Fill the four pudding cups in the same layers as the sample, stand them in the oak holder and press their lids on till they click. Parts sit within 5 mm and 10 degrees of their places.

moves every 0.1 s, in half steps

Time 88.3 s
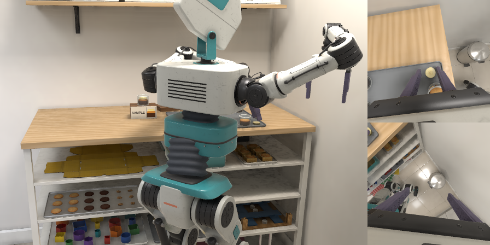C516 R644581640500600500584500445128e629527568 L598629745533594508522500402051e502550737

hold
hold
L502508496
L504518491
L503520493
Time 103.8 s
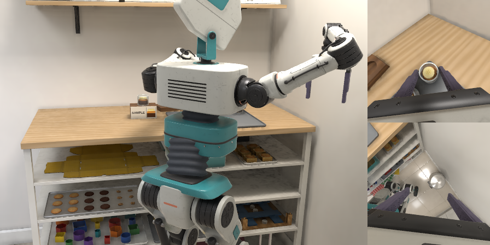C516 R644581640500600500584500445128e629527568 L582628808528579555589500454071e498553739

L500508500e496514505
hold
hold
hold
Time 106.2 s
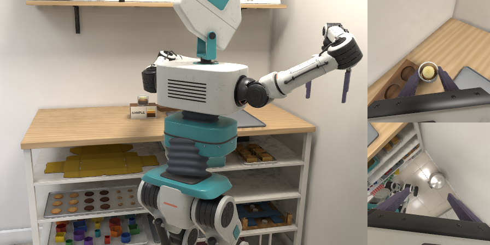C516 R644581640500600500584500445128e629527568 L552621833528579555589500454059e480556744

hold
L500498500
hold
hold
hold
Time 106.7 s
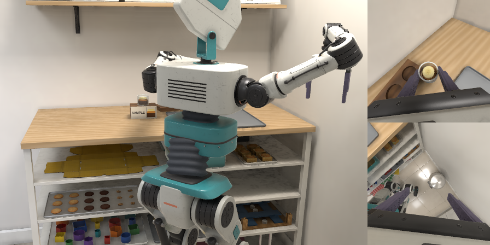C516 R644581640500600500584500445128e629527568 L552621833528579555589500454059e479556744

L483498514
L464498530
L450500541
L446502546
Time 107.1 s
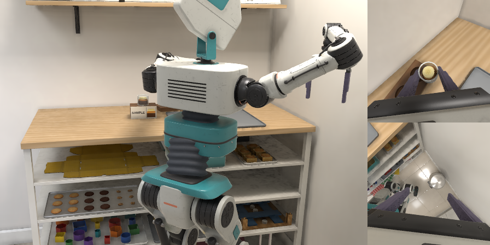C516 R644581640500600500584500445128e629527568 L543621840528579555589500454059e478559745

L450504543
L460506535
L475512521
L490516508
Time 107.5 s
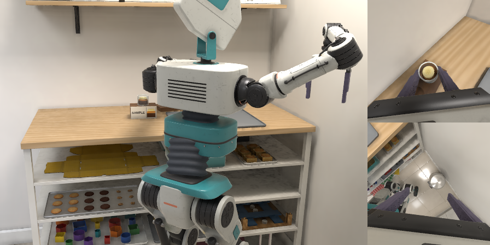C516 R644581640500600500584500445128e629527568 L536623847528579555589500454059e479563745

L498512504
L500508500
hold
hold
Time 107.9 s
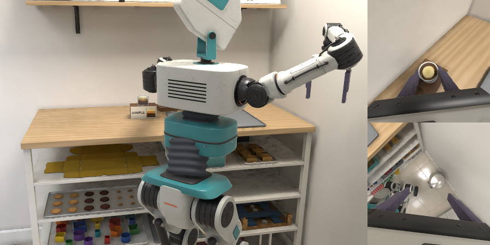C516 R644581640500600500584500445128e629527568 L536625847528579555589500454059e479564745

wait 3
L500504500
L500510500
L502510501
L502506501500500500514
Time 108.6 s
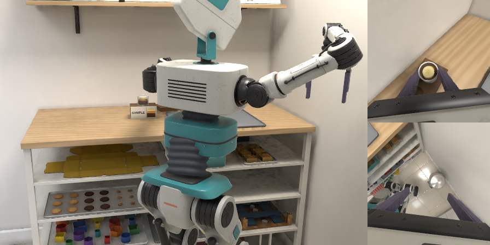C516 R644581640500600500584500445128e629527568 L536626847528579555589500454059e480565745

L500502500500500500512
hold
hold
hold
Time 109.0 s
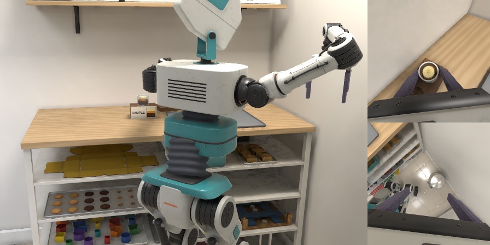C516 R644581640500600500584500445128e629527568 L536626847528579555589500454071e480565745

hold
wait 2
L500474500
L501450498
L503444493498500499500
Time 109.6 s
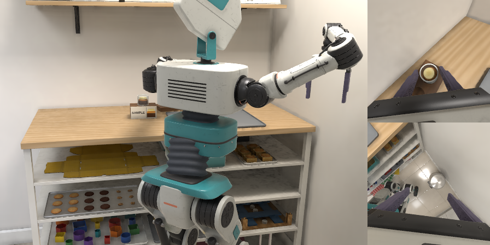C516 R644581640500600500584500445128e629527568 L536621847528579555589500454071e479562745

L507458484496498500500
L518476466494496504500
L529492447490494507500
L539502425486492507500e502462495
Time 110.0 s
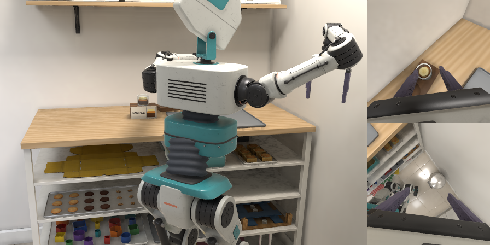C516 R644581640500600500584500445128e629527568 L540615840525582552590500457071e478556745

L545504411483490508500
L548506405481490507500
L549506403481490507500
L548508405480490506500
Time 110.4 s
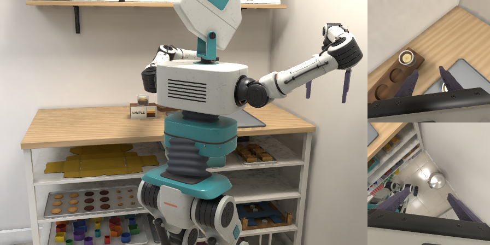C516 R644581640500600500584500445128e629527568 L550616819516589543593500464071e481549743

L548510410481490507500
L539512425484492506500
L527512446488494503500
L512508473
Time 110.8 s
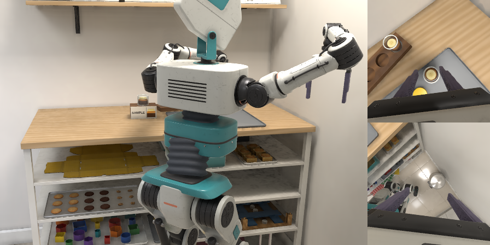C516 R645581640500600500584500445128e629527568 L558618803510594534596500470071e487547741

L504504491
hold
hold
L500516500
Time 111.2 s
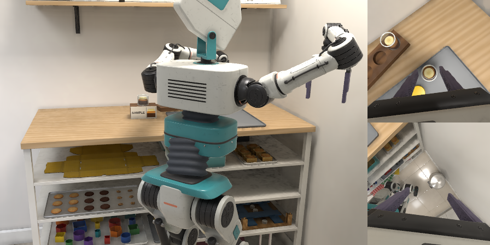C516 R644581640500600500584500445128e629527568 L558619802510594533596500471071e487547741

L499532497
L499540497
L500536500
L499528502
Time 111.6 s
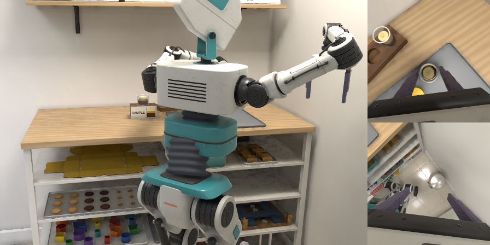C516 R644581640500600500584500445128e629527568 L558627801510594533596500471071e487550742

L500522500
L500514500
L500508500
hold
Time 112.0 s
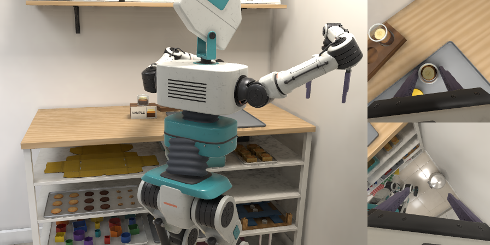C516 R644581640500600500584500445128e629527568 L558630801510594533596500470071e487552742

hold
L500500500500500500480
hold
hold
hold
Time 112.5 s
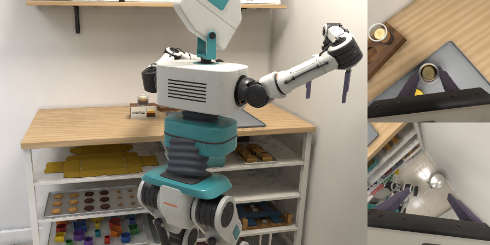C516 R644581640500600500584500445128e629527568 L558630801510594533596500470059e487552742

hold
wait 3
L497484503
L488470508
L467468515
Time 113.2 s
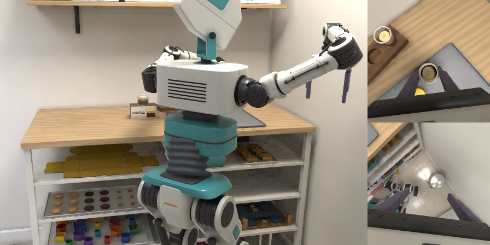C516 R645581640500600500584500445128e629527568 L556626803510594533595500470059e486550742

L443474524
L426480532
L416484539e444490503
L414492540
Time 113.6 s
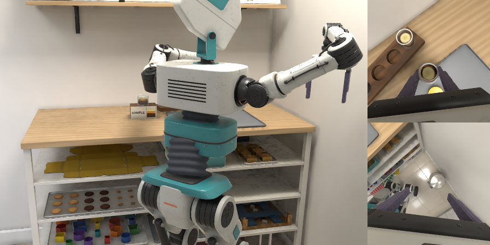C516 R644581640500600500584500445128e629527568 L539622810511594533596500470059e475548743

L413496542
L412498539
L415498538
L428500533
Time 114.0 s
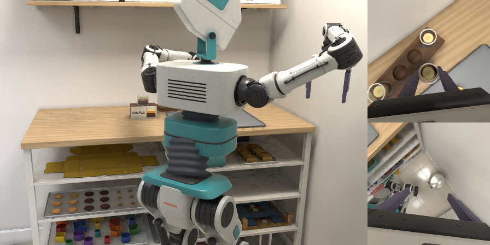C516 R644581640500600500584500445128e629527568 L521622819511594533596499470059e463550743

L447502524
L472500514
hold
hold
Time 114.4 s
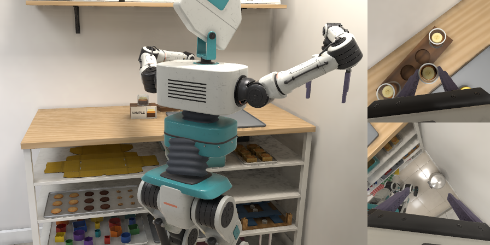C516 R644581640500600500584500445128e629527568 L515622822510594532596500470059e459551743

hold
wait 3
L503498499
hold
hold
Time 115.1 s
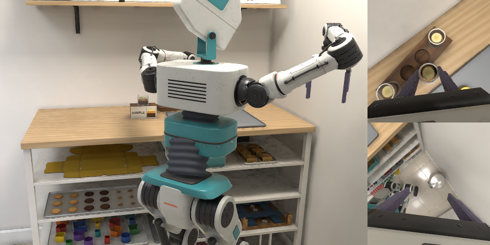C516 R644581640500600500584500445128e629527568 L516622821510594533596500470059e460551743

hold
L479500508
L456500519
L439502527
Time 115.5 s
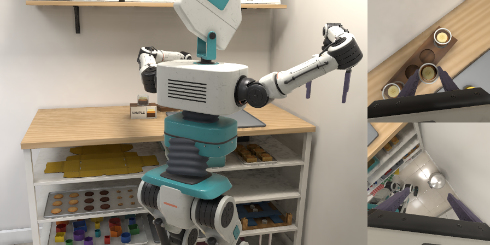C516 R644581640500600500584500445128e629527568 L510622824510594532596500470059e458551743

L434502529
L440502525
L451504520
L470512513
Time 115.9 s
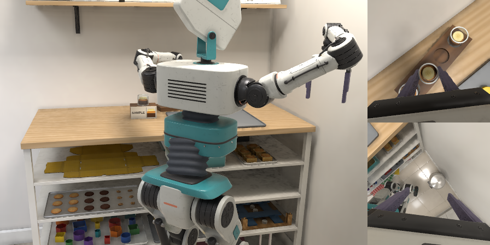C516 R644581640500600500584500445128e629527568 L497623829510594532596500470059e453554742

L486516507
L497514503
hold
L500502500
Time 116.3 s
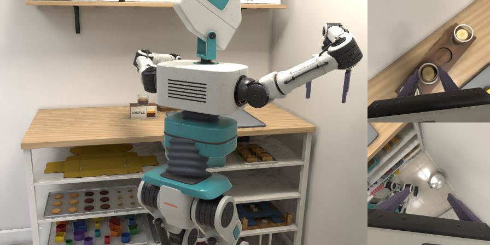C516 R644581640500600500584500445128e629527568 L497625830510594533596500470059e453555743

hold
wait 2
L500506500
L500510500
L500510500
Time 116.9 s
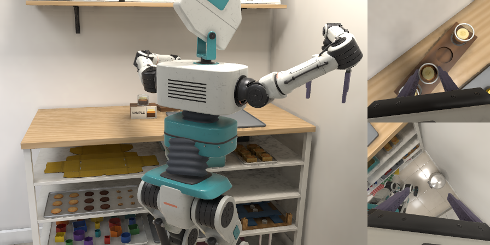C516 R644581640500600500584500445128e629527568 L497627830510594532596500470059e453556743

L500506500500500500514
L500502500500500500512
hold
hold
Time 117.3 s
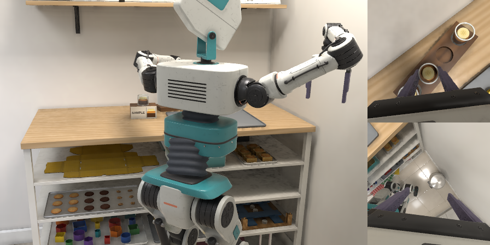C516 R644581640500600500584500445128e629527568 L497627830510594532596500470067e453556743

hold
hold
hold
hold
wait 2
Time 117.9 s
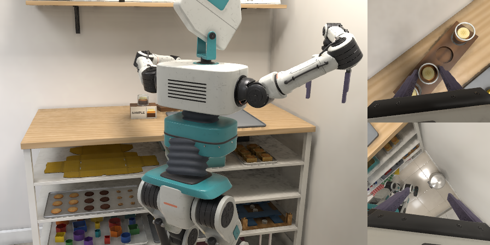C516 R644581640500600500584500445128e629527568 L497628830510594532596500470071e453556743

L500474500
L501452498
L502450492e494472493
L503464479500496500500
